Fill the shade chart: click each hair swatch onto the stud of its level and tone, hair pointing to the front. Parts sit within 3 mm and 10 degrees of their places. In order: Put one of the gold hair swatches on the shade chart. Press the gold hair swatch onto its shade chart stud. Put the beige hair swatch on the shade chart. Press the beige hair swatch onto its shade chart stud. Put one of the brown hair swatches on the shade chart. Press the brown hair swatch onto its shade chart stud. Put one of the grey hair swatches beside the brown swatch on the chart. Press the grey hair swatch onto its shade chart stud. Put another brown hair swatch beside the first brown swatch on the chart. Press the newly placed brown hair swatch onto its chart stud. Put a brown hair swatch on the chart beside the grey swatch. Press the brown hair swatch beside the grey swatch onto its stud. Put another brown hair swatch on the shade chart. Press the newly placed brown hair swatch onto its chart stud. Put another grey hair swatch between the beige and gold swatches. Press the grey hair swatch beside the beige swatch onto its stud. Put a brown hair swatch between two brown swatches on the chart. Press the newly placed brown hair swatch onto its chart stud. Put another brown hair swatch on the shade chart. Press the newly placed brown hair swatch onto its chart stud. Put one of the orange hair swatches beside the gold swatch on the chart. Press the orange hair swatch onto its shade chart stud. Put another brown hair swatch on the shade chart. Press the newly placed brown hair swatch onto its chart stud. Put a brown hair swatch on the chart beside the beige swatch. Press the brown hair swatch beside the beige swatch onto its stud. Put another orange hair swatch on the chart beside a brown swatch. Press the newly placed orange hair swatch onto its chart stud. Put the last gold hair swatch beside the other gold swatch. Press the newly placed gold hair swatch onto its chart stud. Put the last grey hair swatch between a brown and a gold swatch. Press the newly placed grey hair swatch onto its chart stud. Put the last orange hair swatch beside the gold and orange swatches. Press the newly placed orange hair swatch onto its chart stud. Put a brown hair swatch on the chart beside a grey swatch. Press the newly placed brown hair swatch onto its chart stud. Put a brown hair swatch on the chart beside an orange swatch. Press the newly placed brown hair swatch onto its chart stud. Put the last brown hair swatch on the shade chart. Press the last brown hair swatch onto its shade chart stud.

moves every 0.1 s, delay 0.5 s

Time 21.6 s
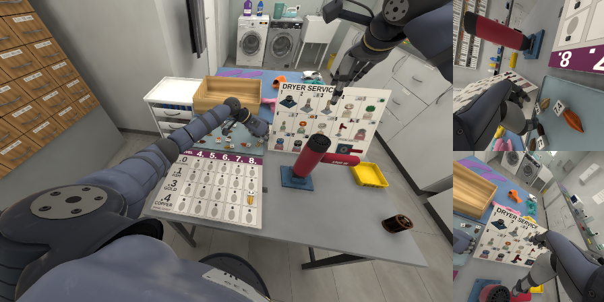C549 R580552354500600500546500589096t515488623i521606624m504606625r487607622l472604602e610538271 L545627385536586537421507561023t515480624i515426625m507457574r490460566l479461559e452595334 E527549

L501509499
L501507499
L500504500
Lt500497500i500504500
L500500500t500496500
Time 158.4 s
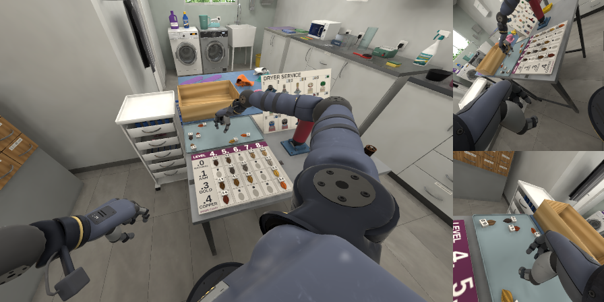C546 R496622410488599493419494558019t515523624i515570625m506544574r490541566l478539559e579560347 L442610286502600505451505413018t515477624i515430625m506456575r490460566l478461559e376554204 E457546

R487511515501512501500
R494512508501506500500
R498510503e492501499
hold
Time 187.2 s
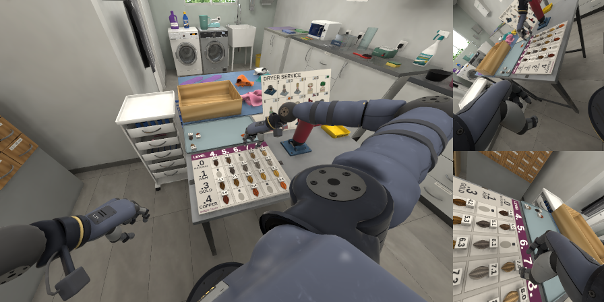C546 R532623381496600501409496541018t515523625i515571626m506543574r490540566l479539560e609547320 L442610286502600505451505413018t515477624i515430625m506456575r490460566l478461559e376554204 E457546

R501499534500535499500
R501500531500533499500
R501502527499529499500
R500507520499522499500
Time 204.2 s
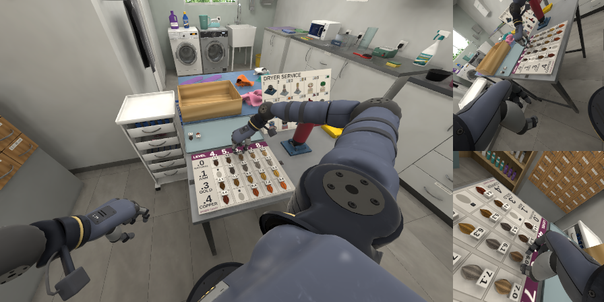C546 R519630375500600500402499479009t515530624i516565625m507544563r490543556l478542551e597555334 L442610286502600505451505413018t515477624i515430625m506456575r490460566l478461559e376554204 E457546

R500500500t500496500i500504500
R500498500t500496500
R500493500t500496500i500501500m500499504r500500503l500500502
R500488500m500500506r500499504l500499503
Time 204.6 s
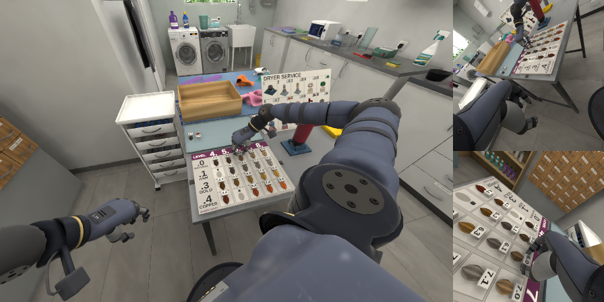C546 R519631375499600500402499479011t515529624i515566625m506544563r490543556l478542551e597555334 L442610286502600505451505413018t515477624i515430625m506456575r490460566l478461559e376554204 E457546

R499488500i499500500m500500506r500498507l501497504
R496490499500499501500m499500506l500499504
R491494498500498503500i500501500m499500505r500500504
R487498497499498504500m500499503r500500502l500500502
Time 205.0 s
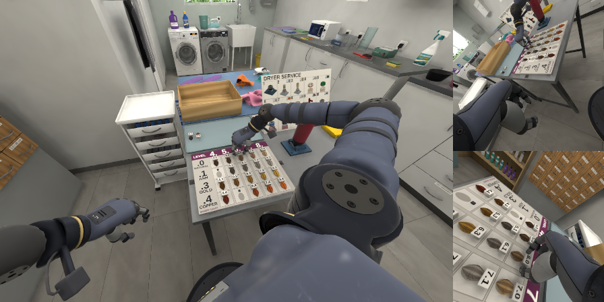C546 R519631375499600500402499479017t515525624i515570625m507544563r490543556l478542551e597555334 L442610286502600505451505413018t515477624i515430625m506456575r490460566l478461559e376554204 E457546

R488502498499498504500m500500502r500500502l500500502
R491504499499498503500
R496506499l501500502
R499508499500500501500r500499501l501500501
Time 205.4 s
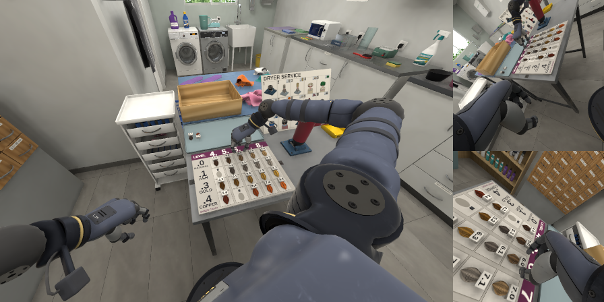C546 R518626375498600500403498478018t515523624i515570625m506543571r490541563l478540556e598555334 L442610286502600505451505413018t515477624i515430625m506456575r490460566l478461559e376554204 E457546

R500511499
R501514500l500499501
R501517500
R500519500
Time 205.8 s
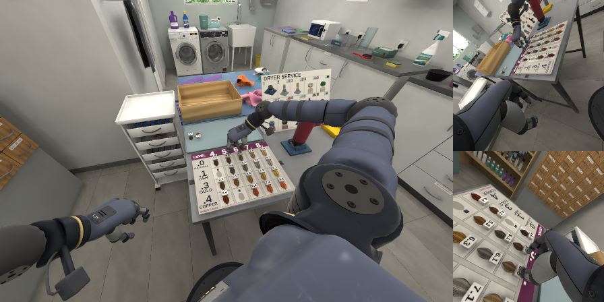C546 R513627374493600498403493475019t515523624i515571625m506543573r490541565l478540558e596555336 L442610286502600505451505413018t515477624i515430625m506456575r490460566l478461559e376554204 E457546

hold
R501518500t501501501
Rt501501502
hold
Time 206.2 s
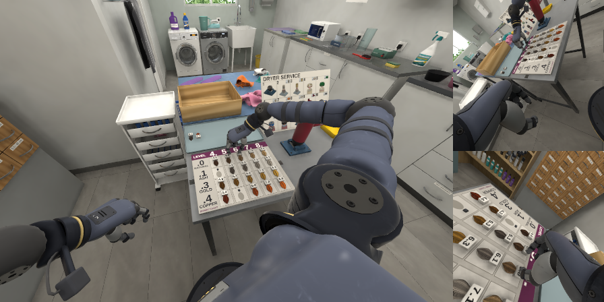C546 R513628375493600500403493475019t514523624i515571625m506543574r490540566l479540559e595555337 L442610287502600505451505413018t515477624i515430625m506456575r490460566l478461559e376554205 E457546

R501517499t500501502
R501513499
R501508499
R501503499
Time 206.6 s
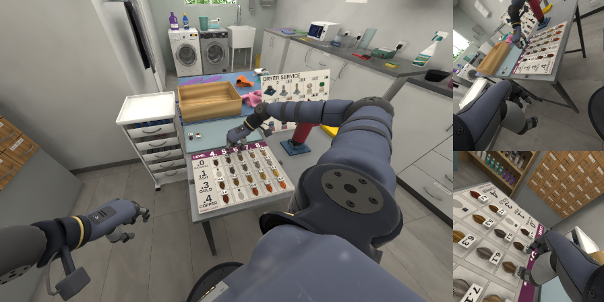C546 R513628375494600500403494476019t515523623i515571625m506543574r490540566l478539560e595555338 L442611287502600505451506413018t515477624i515430625m506456575r490460566l478461559e376554205 E457546

R501499499
R501495499
R500491500500501501500
R498489501499504500500t500500499
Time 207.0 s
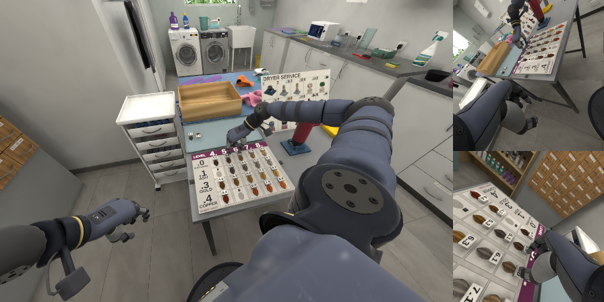C546 R513628375495600500403495475019t515523625i515571625m506543574r490540566l478539560e595555337 L442610287502600505451505413018t515477624i515430625m506456575r490460566l478461559e376554205 E457546

R495489503499508500500
R492494506498516500500
R489498509497523500500t500499500
R485500511496528500500
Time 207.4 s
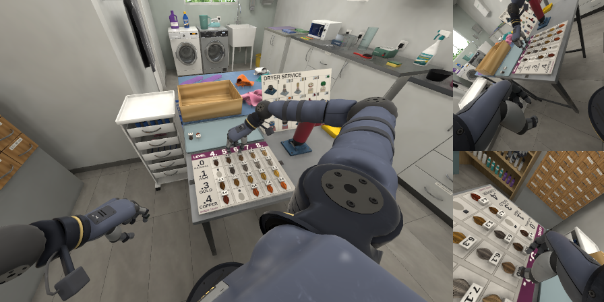C546 R513626374493600499403493475018t515524625i515571625m506543574r490540566l478539560e596555335 L442610286502600505451505413018t515477624i515430625m506456575r490460566l478461559e376553204 E457546

R483500513496532499500
R483500513496533500500
R483500512496532501500
R483500512496531502500
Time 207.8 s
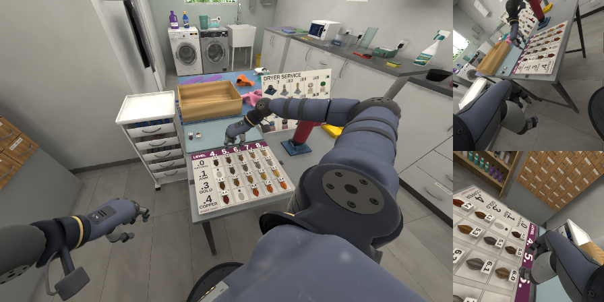C546 R510623376493600497400493494018t515524624i515571625m506543574r490540566l478539560e597555335 L442610286502600505451505413018t515477624i515430625m506456575r490460566l478461559e376553204 E457546

R483500512496532502500
R484500512497532502500
R484500513497533503500
R483500513497534504500e480501515
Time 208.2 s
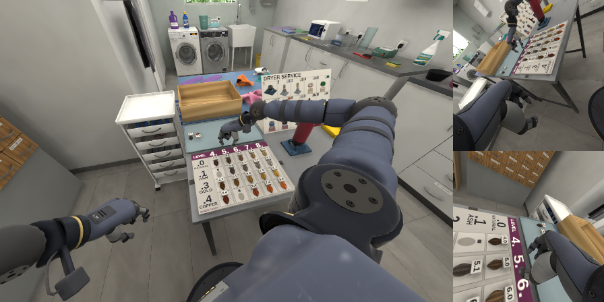C546 R504623381492600495406494534019t515523625i515571625m506543574r490540566l478539560e596555336 L442610286502600505451505413018t515477624i515430625m506456575r490460566l478461559e376553204 E457546

R483500513498535504500e476500516
R483499513499535504500
R483500513498535504500
R482501513499535504500
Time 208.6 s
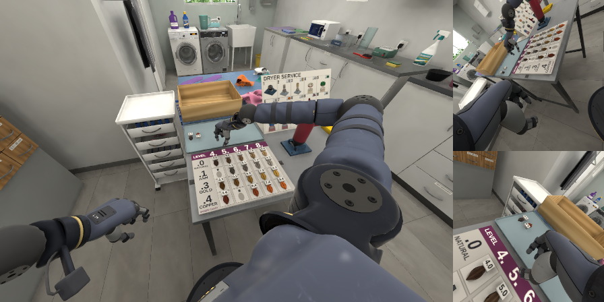C546 R496623386486599494437496577019t515523625i515571625m506543574r490540566l478539560e591556340 L442610286502600505451505413018t515477624i515430625m506456575r490460566l478461559e376553204 E457546

R482500512500535505500
R482500511500535505500e458506514
R482500512501535504500e452503513
R481500512502534504500
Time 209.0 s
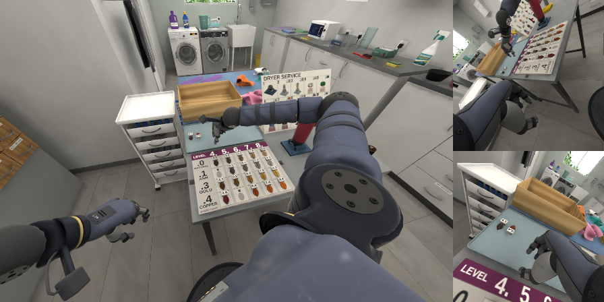C546 R488623392478598500484496599019t515523625i515571625m506543574r490540566l478539560e581557346 L442610286502600505451505413018t515477624i515430625m506456575r490460566l478461559e376553204 E457546

R481501511502534504500
R482501511502535504500
R482500512503535504500
R482501511503532503500
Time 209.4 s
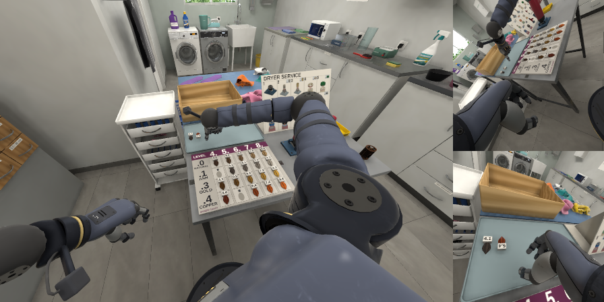C546 R480622398474596512537498593019t515523625i515571625m506543574r490540566l478539560e564560353 L442610286502600505451505413018t515477624i515430625m506456575r490460566l478461559e376553204 E457546

R483503509503528502500m500500501e448505492
R487506507503522501500
R493509505502515501500
R497512503501508501500
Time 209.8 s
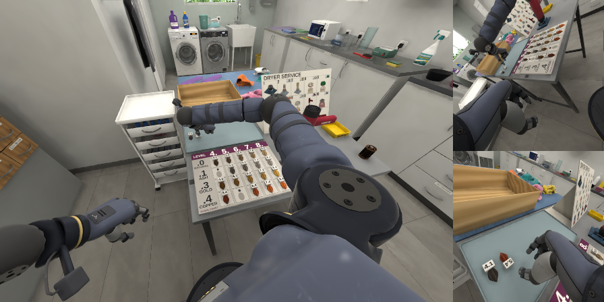C546 R473622403478594526574499567019t515523625i515571625m506543574r490540566l478539560e542563356 L443610286502600505451505413018t515477624i515430625m506456575r490460566l478461559e376553204 E457546

R499510502501503500500
R500507501
hold
R500500500
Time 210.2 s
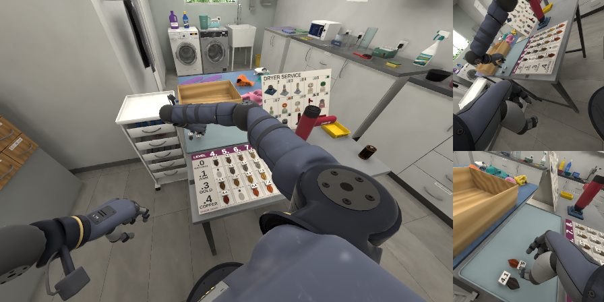C546 R466624408489592537595499530019t515523625i515571625m506543574r490540566l478539560e520566353 L443610286502600505451505413018t515477624i515430625m506456575r490460566l478461559e376553204 E457546

hold
hold
R500505500
R500510500500500501500
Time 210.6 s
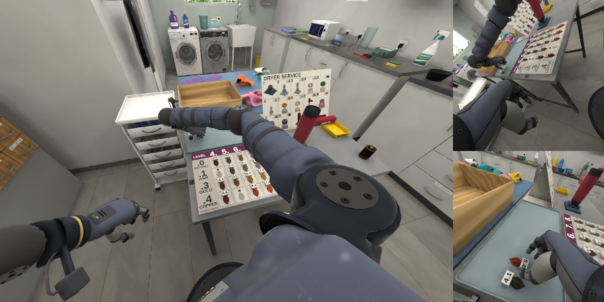C546 R465628409491592539597500523019t515523625i515571625m506543574r490540566l478539560e515569351 L442610286502600505451505413018t515477624i515430625m506456575r490460566l478461559e376553204 E457546

R500511500
R501509500
R500505500
Rt500505500i500497501
Rt500506500
R500499500t500506500i500496500
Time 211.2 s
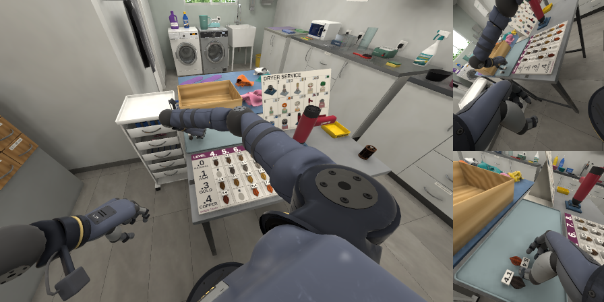C546 R465630409491591539597500523019t515523625i515571625m506543574r490540566l478539560e515570351 L442610286502600505451505413018t515477624i515430625m506456575r490460566l478461559e376553204 E457546

Rt500506500i500493500
R500498500t500505500i500493500
R501494499t500502500i500496500
R501488499t500505498i500495498m500500499
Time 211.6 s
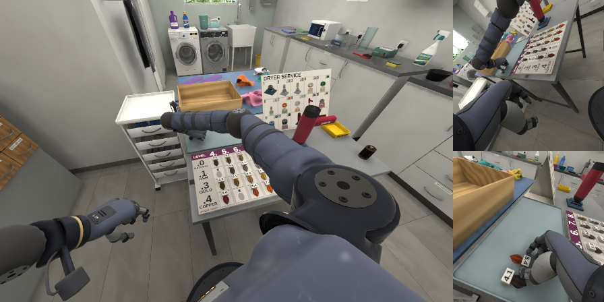C546 R465633409490591539597500523019t515523625i515571625m506543574r490540566l478539560e514571350 L442610286502600505451505413018t515477624i515430625m506456575r490460566l478461559e376553204 E457546

R502482497500496500500t500510497i501492497m500500497r500500498l501501498
R505478493500491500500t501513496i502489496r500500497
R511482486500484500500m500500497l501501497
R515489480500477500500t501513497i501488497m500500497r500500497e548487511
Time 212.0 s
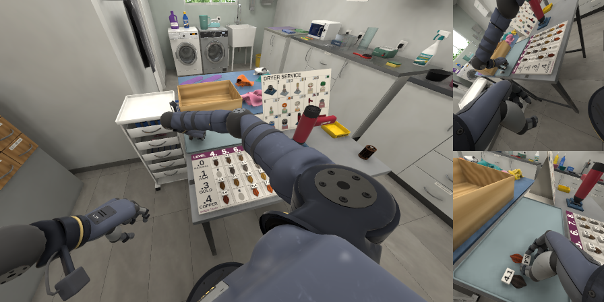C546 R465633409490591539597500523010t515530625i515566626m506543574r490540566l478539560e515571350 L442610286502600505451505413018t515477624i515430625m506456575r490460566l478461559e376553204 E457546

R518495475500472500500m500500497r500500497l500500498
R520499472500468500500i501488497m500500497l500500498
R521500470499466500500m500500497r500500497l500500498
R520500470499465500500
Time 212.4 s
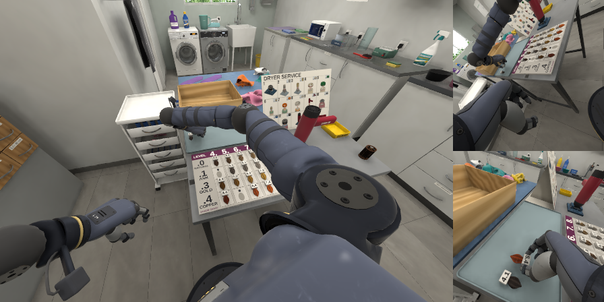C546 R467625407488591539596500529009t515530624i515565625m506543572r490540564l479540558e521568353 L443610286502600505451505413018t515477624i515430625m506456575r490460566l478461559e376553204 E457546

R520500470500465500500m500500497r500501497l500501498
R520500470500465500500e557491483
R519500470499465500500m500500497r500501498l500501498e555490479
R519500470499466500500e551490476
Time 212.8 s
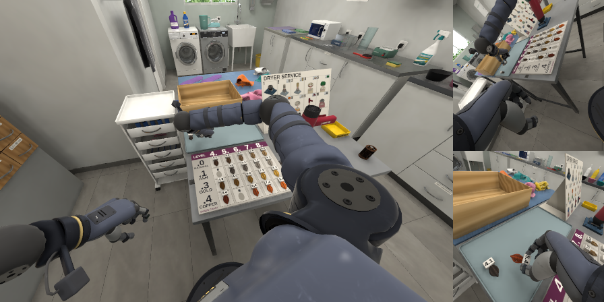C546 R472622399476591533580500560008t515531625i515565626m506543569r490540561l479540556e544563356 L442610286502600505451505413018t515477624i515430625m506456575r490460566l478461559e376553204 E457546

R519500471500466500500
R519500471499465500500m500501499r499501499l500501499
R519501471499465500500
R518500472499466501500
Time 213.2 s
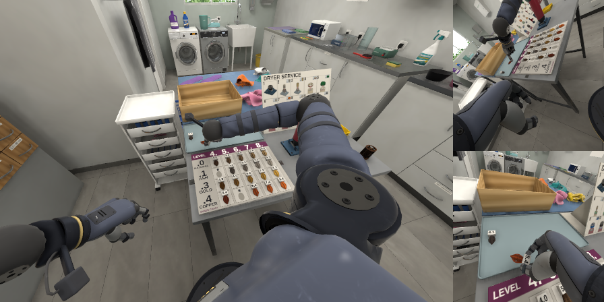C546 R482622383462591514533500594008t515531625i515565626m507543565r490541558l478541553e570560351 L442610286502600505451505413018t515477624i515430625m506456575r490460566l478461559e376553204 E457546

R516500474499469501500m500501500r500502499
R514500478500472500500
R513500479500473500500
R513500479499473500500
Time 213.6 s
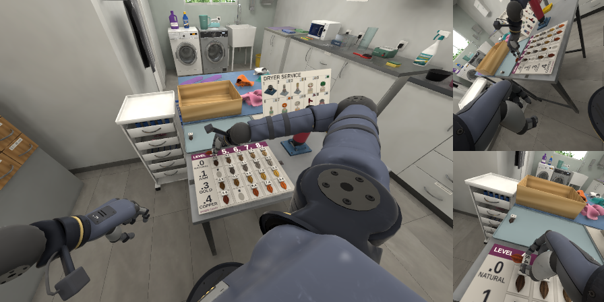C546 R490623369461592492481500598008t515531625i515565626m507544563r490541557l478541552e591556339 L442610286502600505451505413018t515477624i515430625m506456575r490460566l478461559e376554204 E457546

R513500478500473500500
R514500475500470500500
R516500471500466500500
R516499469500465500500
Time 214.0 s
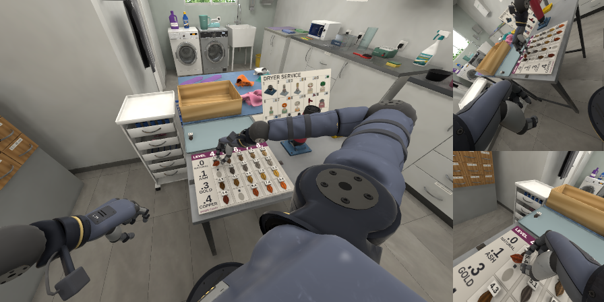C546 R498623357469592475438500579009t515531625i515565626m507545563r490543556l478542551e602554329 L442610286502600505451505413018t515477624i515430625m506456575r490460566l478461559e376554204 E457546

R516499469499465500500
R515501472499468500500
R513503476499472500500
R510508481500479500500
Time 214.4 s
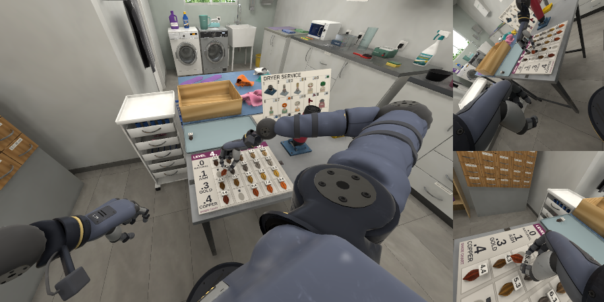C546 R504623346482592464412501547009t515531625i515565626m507545563r490543556l478542551e605552326 L442610286502600505451505413018t515477624i515430625m506456575r490460566l478461559e376554204 E457546

R506512488500486500500
R503512494
R501509498500498500500
R501505499500499500500
